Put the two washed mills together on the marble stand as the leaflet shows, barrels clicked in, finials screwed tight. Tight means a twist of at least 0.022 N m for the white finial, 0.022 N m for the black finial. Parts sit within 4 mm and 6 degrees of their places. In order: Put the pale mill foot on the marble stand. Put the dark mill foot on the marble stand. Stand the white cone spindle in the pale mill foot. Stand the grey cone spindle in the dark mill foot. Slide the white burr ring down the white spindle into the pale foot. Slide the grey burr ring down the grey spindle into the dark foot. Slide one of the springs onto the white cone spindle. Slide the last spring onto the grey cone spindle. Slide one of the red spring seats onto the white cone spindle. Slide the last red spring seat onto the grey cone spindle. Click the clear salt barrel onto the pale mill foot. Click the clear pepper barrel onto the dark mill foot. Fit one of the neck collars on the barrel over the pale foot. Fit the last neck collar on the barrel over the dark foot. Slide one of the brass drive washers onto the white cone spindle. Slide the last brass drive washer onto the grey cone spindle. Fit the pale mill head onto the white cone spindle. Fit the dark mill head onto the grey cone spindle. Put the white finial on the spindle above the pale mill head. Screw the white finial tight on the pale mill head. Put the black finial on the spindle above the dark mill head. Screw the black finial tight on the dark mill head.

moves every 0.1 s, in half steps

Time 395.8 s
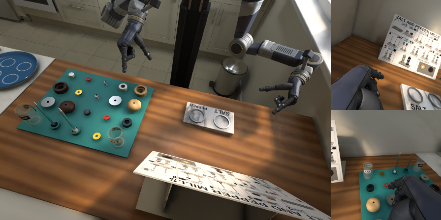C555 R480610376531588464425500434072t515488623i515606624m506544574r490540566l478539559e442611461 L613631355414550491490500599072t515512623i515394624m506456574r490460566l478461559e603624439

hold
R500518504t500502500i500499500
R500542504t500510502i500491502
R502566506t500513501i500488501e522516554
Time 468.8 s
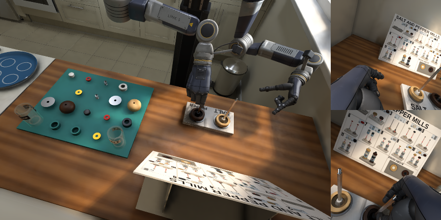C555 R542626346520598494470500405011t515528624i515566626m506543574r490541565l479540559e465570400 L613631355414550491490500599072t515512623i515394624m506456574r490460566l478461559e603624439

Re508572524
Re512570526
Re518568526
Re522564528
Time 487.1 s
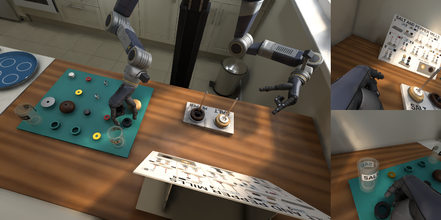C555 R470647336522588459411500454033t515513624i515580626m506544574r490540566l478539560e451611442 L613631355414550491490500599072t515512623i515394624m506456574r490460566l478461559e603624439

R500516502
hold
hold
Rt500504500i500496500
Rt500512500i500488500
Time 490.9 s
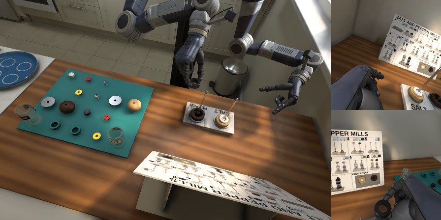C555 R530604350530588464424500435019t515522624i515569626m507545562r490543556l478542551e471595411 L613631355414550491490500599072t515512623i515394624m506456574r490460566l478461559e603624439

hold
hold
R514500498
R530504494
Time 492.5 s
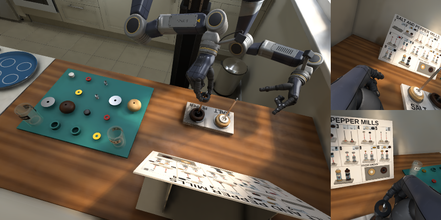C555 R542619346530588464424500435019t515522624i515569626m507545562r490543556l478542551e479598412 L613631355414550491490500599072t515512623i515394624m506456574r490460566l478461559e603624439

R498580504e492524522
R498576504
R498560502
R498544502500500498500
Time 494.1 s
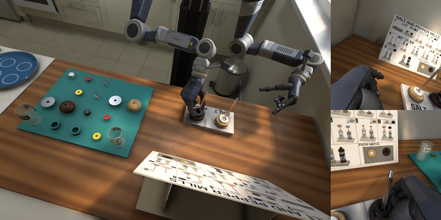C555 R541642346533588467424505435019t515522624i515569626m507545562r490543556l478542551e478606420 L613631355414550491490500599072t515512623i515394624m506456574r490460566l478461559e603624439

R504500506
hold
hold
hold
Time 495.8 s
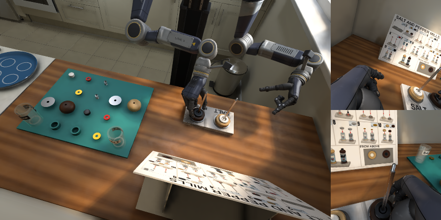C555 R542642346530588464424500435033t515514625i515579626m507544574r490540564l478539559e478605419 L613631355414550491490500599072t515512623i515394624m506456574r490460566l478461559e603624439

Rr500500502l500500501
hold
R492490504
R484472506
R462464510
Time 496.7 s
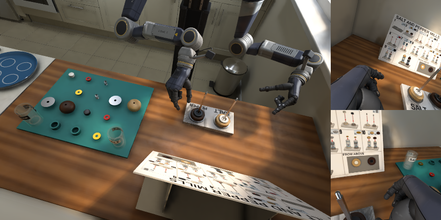C555 R522635350530588464424500435025t515519625i515574626m507544574r490540566l478539559e464609428 L613631355414550491490500599072t515512623i515394624m506456574r490460566l478461559e603624439

R396500523t500504500i500494500m499500500r501500500l501500500e443520576
R396500523i500494500e449516578
R394500523t500503500m500500501r500500501e455514580
R392500523i500496499e461510580
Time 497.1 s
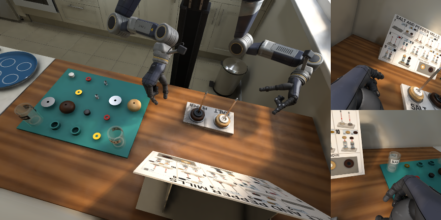C555 R500635355531588464424500435018t515523625i515568626m506544574r491540566l479539559e452613445 L613631355414550491490500599072t515512623i515394624m506456574r490460566l478461559e603624439

R392500523t500507498i501492498m500500499r499500499l500500499e465504578
R392498523t500501500i500499500m500500501r499500500l500500501e467496572
R392498523t499500501i499503501m500500501r500500501e468490568
R392500523m500500501r500500501l500500501e468486564
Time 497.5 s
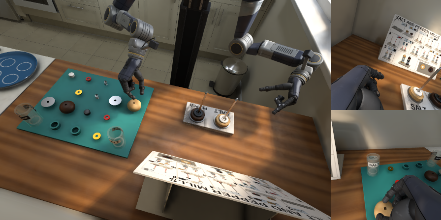C555 R479635359531588464424500435012t515526624i516565625m506544574r490540566l479539560e445613462 L613631355414550491490500599072t515512623i515394624m506456574r490460566l478461559e603624439

R394500523e470482558
R394500523e470476554
R394500523e470472550
R396502523e472472544
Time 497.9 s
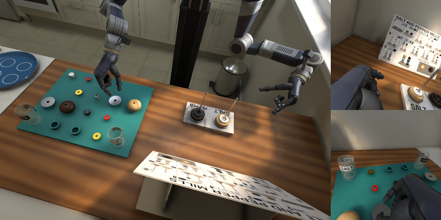C555 R453635364531588464424500435015t515526625i515567626m506544575r490540567l478539560e438608474 L613631355414550491490500599072t515512623i515394624m506456574r490460566l478461559e603624439

R400510521e476472540
R418520517
R444530514
R470526508
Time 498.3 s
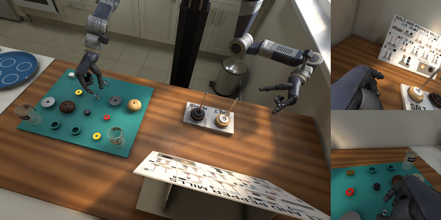C555 R435639367531588464424500435015t515526625i515567626m506544575r490540567l478539560e435604482 L612631355414550491490500599072t515512623i515394624m506456574r490460566l478461559e603624439

R490512504
hold
R502500502
hold
hold
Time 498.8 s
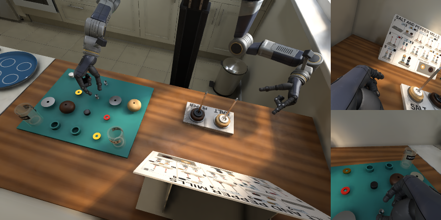C555 R434641367530588464424500435015t515526625i515567626m506544575r490540567l478539560e435604482 L612631355414550491490500599072t515512623i515394624m506456574r490460566l478461559e603624439

hold
R502500500
hold
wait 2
R502514502
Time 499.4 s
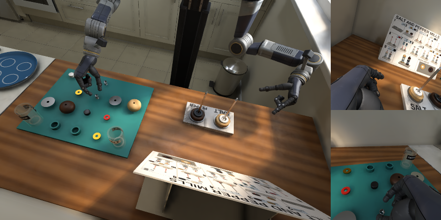C555 R434641367530588464424500435015t515526625i515567626m506544575r490540567l478539560e435604482 L613631355414550491490500599072t515512623i515394624m506456574r490460566l478461559e603624439

R502530500
R500534500
R500528500
R500516502
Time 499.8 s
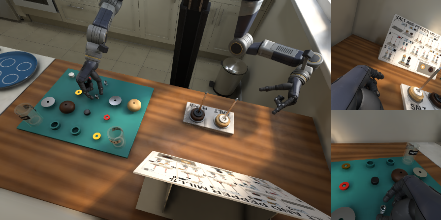C555 R434648367530588464424500435015t515526625i515567626m506544575r490540567l478539560e438606482 L613631355414550491490500599072t515512623i515394624m506456574r490460566l478461559e603624439

hold
hold
Rt500507500i500494500
hold
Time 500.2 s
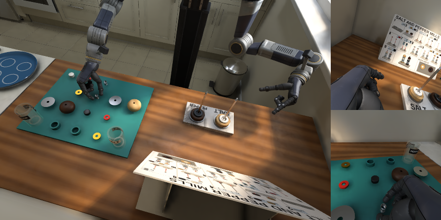C555 R434649367530588464424500435010t515529625i515565626m506544575r490540567l478539560e438606482 L613631355414550491490500599072t515512623i515394624m506456574r490460566l478461559e603624439

Rt501507500i501493500
Rt500506500i501493500
Rt500506500i501493500
Rt500503499i500497499
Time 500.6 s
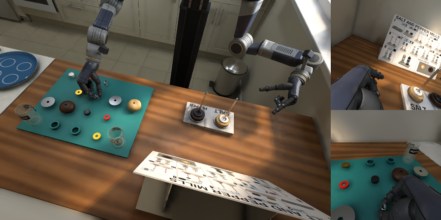C555 R434648367530588464424500435002t515534626i516559627m506544575r490540567l478539560e438606482 L613631355414550491490500599072t515512623i515394624m506456574r490460566l478461559e603624439

Rt501505498i501495498m500500498r500500498l500500498
Rm500500497r500500497l501500497
Rm500500497r500500497
Rm500500497r500500497l500501498
hold
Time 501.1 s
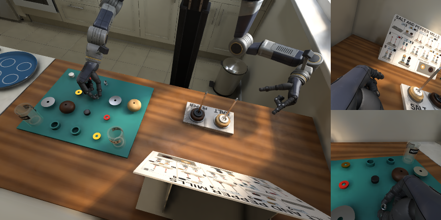C555 R434649367530588464424500435002t515534625i516559626m506544571r490540563l478540557e438606482 L613631355414550491490500599072t515512623i515394624m506456574r490460566l478461559e603624439

R502496502
R504478502e488492498
R512456500e484488494
R534440494e488492486
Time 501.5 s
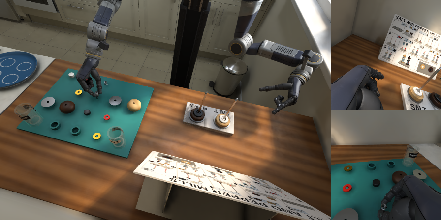C555 R436642367530588464424500435002t515534625i516559626m506544570r490540562l478540556e437605482 L612631355414550491490500599072t515512623i515394624m506456574r490460566l478461559e603624439

R556434490
R578440487
R590450485e504510452
R596458485e504508442
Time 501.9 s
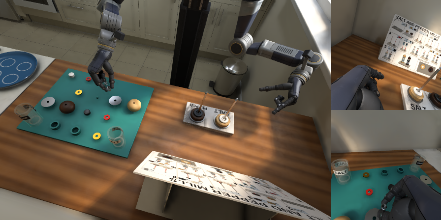C555 R454630363530588464424500436002t515534625i516559626m506544570r490540562l478540556e437606474 L613631355414550491490500599072t515512623i515394624m506456574r490460566l478461559e603624439

R598462483e508508434
R600464483e513506426
R600464483e513500418
R600464485e515496412
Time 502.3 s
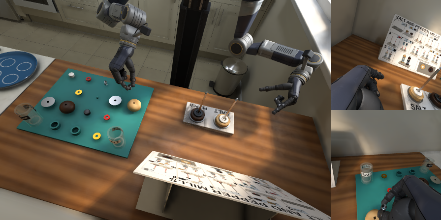C555 R475622359530588464423500436002t515534625i516559626m506544570r490540562l478540556e439607458 L613631355414550491490500599072t515512623i515394624m506456574r490460566l478461559e603624439

R600462485e521490406
R600462483e529484402
R600464483e535478402
R600464485e543474402
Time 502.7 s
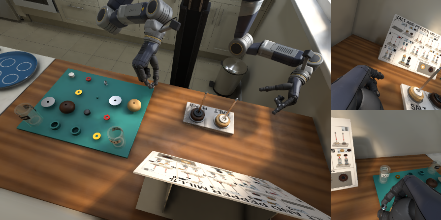C555 R497615356530588464423500436002t515534625i516559626m506544570r490540562l478540556e445604437 L613631355414550491490500599072t515512623i515394624m506456574r490460566l478461559e603624439

R600462485e553470406
R600462483e561468412
R600464483e569466419
R600468483e575466427
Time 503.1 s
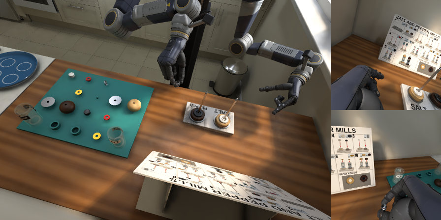C555 R519607351530588464423500436002t515534625i516559626m506544570r490540562l478540556e458597418 L613631355414550491490500599072t515512623i515394624m506456574r490460566l478461559e603624439

R600472483e578464437
R602480481e582464449
R600486481e584466459
R596492481498498500500e580470469
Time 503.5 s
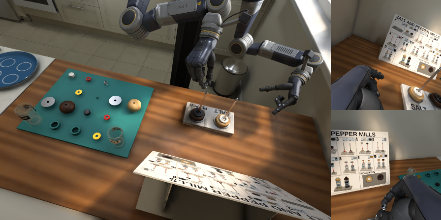C555 R542603347530589464424500435002t515534625i516559626m506544570r490540562l478540556e477589406 L613631355414550491490500599072t515512623i515394624m506456574r490460566l478461559e603624439

R586498481e576472477
R568500485
R548500490
R522498496
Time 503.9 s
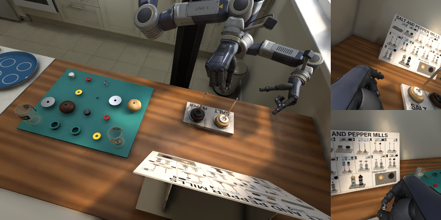C555 R556603343530588464424500435002t515534625i516559626m506544570r490540562l478540556e490584403 L613631355414550491490500599072t515512623i515394624m506456574r490460566l478461559e603624439

hold
R498498502
hold
hold
hold
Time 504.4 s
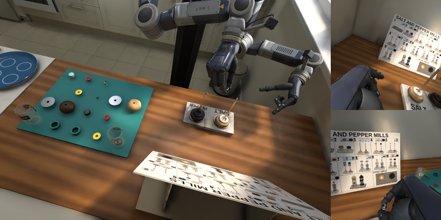C555 R556603343530588464424500435002t515534625i516559626m506544570r490540562l478540556e491584402 L613631355414550491490500599072t515512623i515394624m506456574r490460566l478461559e603624439

R498500504
R506500502
R522502496
R536504492
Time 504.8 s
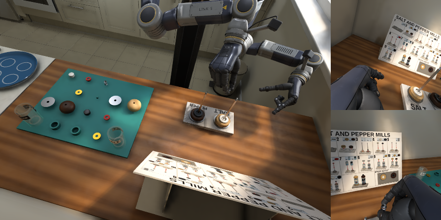C555 R559604342530588464424500435002t515534625i516559626m506544570r490540562l478540556e493584402 L613631355414550491490500599072t515512623i515394624m506456574r490460566l478461559e603624439

R544506490
R542504490
R532504494
R520506496
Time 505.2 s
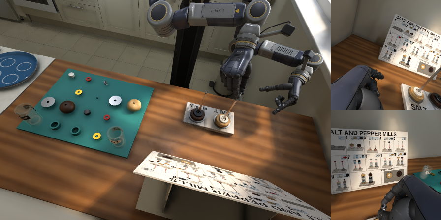C555 R568606340530588464424500435002t515534625i516559626m506544570r490540562l478540556e501581403 L613631355414550491490500599072t515512623i515394624m506456574r490460566l478461559e603624439

R506514500e508496500
R498520502
R496524502
R498530502
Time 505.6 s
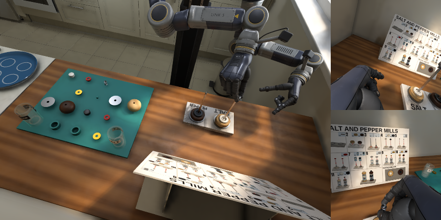C555 R568610340530588464424500435002t515534625i516559626m506544570r490540562l478540556e502582403 L613631355414550491490500599072t515512623i515394624m506456574r490460566l478461559e603624439

R500542504
R500558504
R498574502
R498582502e500526514
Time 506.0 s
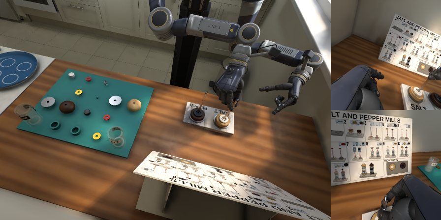C555 R568622340530588464424500435002t515534625i516559626m506544570r490540562l478540556e502587406 L613631355414550491490500599072t515512623i515394624m506456574r490460566l478461559e603624439

R498584504e502522514
R498572504
R498554502
R498532502
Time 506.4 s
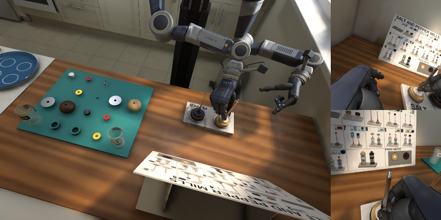C555 R568638340530588464424500435002t515534625i516559626m506544570r490540562l478540556e502592409 L613631355414550491490500599072t515512623i515394624m506456574r490460566l478461559e603624439

R498512502
Rt501502499i500498499
Rt501500500i500499500
Rt500499500i500502500
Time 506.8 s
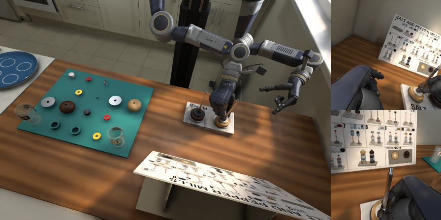C555 R568640340530588464424500435003t516533625i516559626m506544570r490540562l478540556e503592409 L613631355414550491490500599072t515512623i515394624m506456574r490460566l478461559e603624439

Rt500497500i500503500
Rt500496500i500504500
Rt499493500i499508500m500500501r500500501l500500501
Rm500500502r500500502
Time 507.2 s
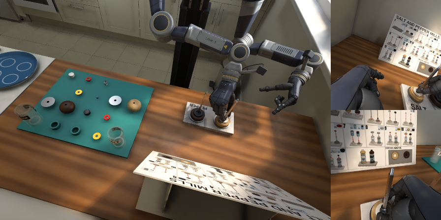C555 R568640340530588464424500435012t515528625i516566626m506544571r490540563l478540557e503592409 L613631355414550491490500599072t515512623i515394624m506456574r490460566l478461559e603624439

Rm500500502l501499502
Rm500500502r500500502l501499502
Rm500500502r500500502
Rl500500501
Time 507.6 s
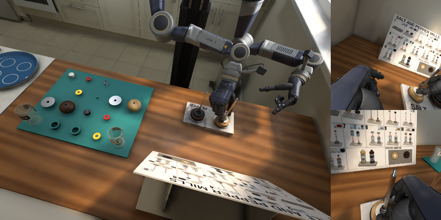C555 R568640340530588464424500435015t515526625i515568626m506544573r490540565l479539559e503592409 L613631355414550491490500599072t515512623i515394624m506456574r490460566l478461559e603624439

Rm500500501
hold
hold
hold
R498500504
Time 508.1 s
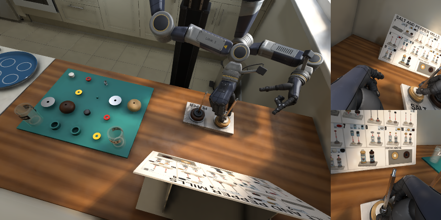C555 R568640340530588464424500435015t515526625i515569626m506544574r490540566l478539559e503592409 L613631355414550491490500599072t515512623i515394624m506456574r490460566l478461559e603624439

hold
R496498504
hold
hold
hold
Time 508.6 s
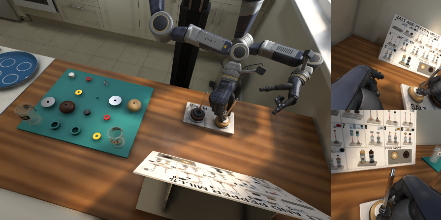C555 R568640340530588464424500435015t515526625i515569626m506544574r490540566l478539559e502593410 L613631355414550491490500599072t515512623i515394624m506456574r490460566l478461559e603624439

R500476502
R500452502
R498428502
R498412504e498470478
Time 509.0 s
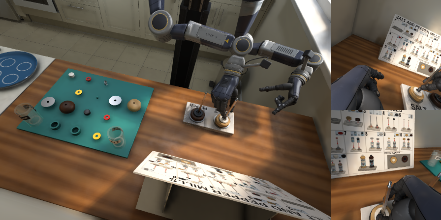C555 R568631340530588464424500435015t515526625i515569626m506544574r490540566l478539559e501591408 L613631355414550491490500599072t515512623i515394624m506456574r490460566l478461559e603624439

R500400502e500460476
R496396502e502460478
R488396506e494462480
R474404514500496500500e478470482
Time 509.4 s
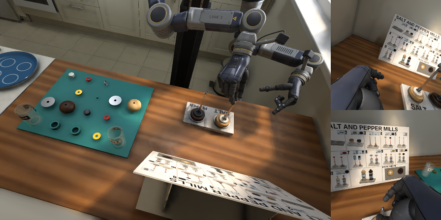C555 R567612340530588464424500435015t515526625i515569626m506544574r490540566l478539559e501582403 L613631355414550491490500599072t515512623i515394624m506456574r490460566l478461559e603624439

R444432522500488500500e442496490
R418466531500480500500e408522501
R404498535500478500500e392540517
R402520537502478500500e390548533
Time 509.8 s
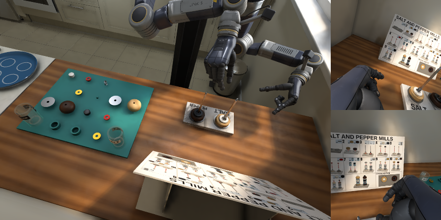C555 R551600346535588468433500426015t515526625i515569626m506544574r490540566l478539559e483586403 L613631355414550491490500599072t515512623i515394624m506456574r490460566l478461559e603624439

R404530537502478500500e392550549
R406530537500478500500e396548563
R406528537500476500500e401546575
R404528537500476500500e407542587
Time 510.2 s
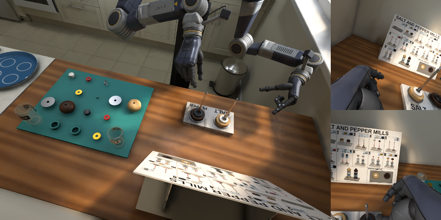C555 R531606354540588475447500415015t515526625i515569626m506544574r490540566l478539559e460596417 L613631355414550491490500599072t515512623i515394624m506456574r490460566l478461559e603624439

R402530535500478500500e415538597
R402530535500478500500e427534607
R404528535502478500500e439528614
R404528537500478500500e449518616
